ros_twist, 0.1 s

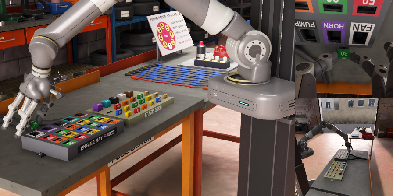R 635 -422 53, 11 -28 -95, 93 38 0, 25, tips 0 -25 176, 30 95 176, 0 24 178, -30 97 176. Base. Camera 1146 989 563, -55 -78 -29, -82 58 -2

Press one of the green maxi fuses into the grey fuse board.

twist: {linear: {x: -0.010, y: 0.023, z: 0.007}, angular: {x: 0.43, y: 0.18, z: 0.01}}
gripper: {position: 0.010}
thumb: {thumb_x: 0.000, thumb_y: 0.000, thumb_z: 0.000}
index: {index_x: 0.000, index_y: 0.000, index_z: 0.000}
middle: {middle_x: 0.000, middle_y: 0.000, middle_z: 0.000}
ring: {ring_x: 0.000, ring_y: 0.000, ring_z: 0.000}
cmd_vel: {linear: {x: 0.000, y: 0.000}, angular: {z: 0.00}}
